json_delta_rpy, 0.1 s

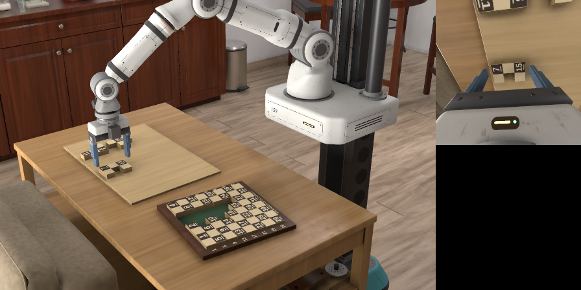R 699 -173 50, 0 0 -100, -100 1 0, 92. Base. Camera 1389 1277 835, -54 -72 -43, -80 60 -2

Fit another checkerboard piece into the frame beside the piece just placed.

{"arm": {"position": {"x": 0.1, "y": 0.1, "z": -4.4}}}
